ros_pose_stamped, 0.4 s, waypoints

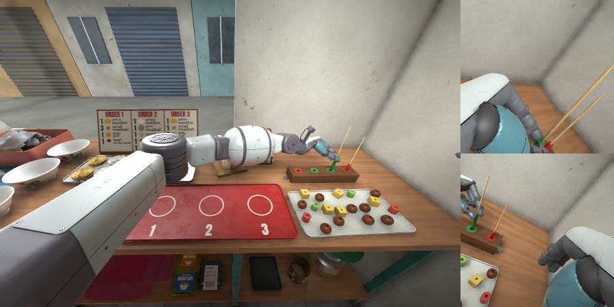R 633 -574 270, 0 0 -100, 100 0 0, 119, tips 21 -14 152, 30 130 154, 6 130 155. L 861 -341 120, -24 -87 -42, -97 25 4, 0, tips 22 -44 154, 24 -72 155, 9 -55 81. Base. Head 10 34. Camera 241 15 507, 82 14 -56, 17 -98 0
right_pose: {position: {x: 0.6326, y: -0.5738, z: 0.2697}, orientation: {x: 0.707, y: 0.707, z: 0.000, w: 0.000}}
right_gripper: {position: 0.1190}
right_thumb: {thumb_x: 0.0213, thumb_y: -0.0136, thumb_z: 0.1519}
right_index: {index_x: 0.0300, index_y: 0.1296, index_z: 0.1536}
right_middle: {middle_x: 0.0057, middle_y: 0.1302, middle_z: 0.1545}
left_pose: {position: {x: 0.8612, y: -0.3412, z: 0.1202}, orientation: {x: 0.526, y: -0.659, z: 0.316, w: 0.436}}
left_gripper: {position: 0.0000}
left_thumb: {thumb_x: 0.0218, thumb_y: -0.0442, thumb_z: 0.1537}
left_index: {index_x: 0.0240, index_y: -0.0720, index_z: 0.1552}
left_middle: {middle_x: 0.0090, middle_y: -0.0549, middle_z: 0.0814}
base: {forward: 0.0000, left: 0.0000, turn_left: 0.000}
head: {pan: 0.174, tilt: 0.592}

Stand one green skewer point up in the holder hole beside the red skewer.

right_pose: {position: {x: 0.6327, y: -0.5737, z: 0.2696}, orientation: {x: 0.707, y: 0.707, z: 0.000, w: 0.000}}
right_thumb: {thumb_x: 0.0212, thumb_y: -0.0135, thumb_z: 0.1519}
left_pose: {position: {x: 0.8605, y: -0.3404, z: 0.1168}, orientation: {x: 0.523, y: -0.665, z: 0.320, w: 0.427}}
left_thumb: {thumb_x: 0.0228, thumb_y: -0.0493, thumb_z: 0.1525}
left_index: {index_x: 0.0244, index_y: -0.0670, index_z: 0.1536}
left_middle: {middle_x: 0.0090, middle_y: -0.0545, middle_z: 0.0829}
base: {forward: -0.0007, left: 0.0005, turn_left: 0.000}
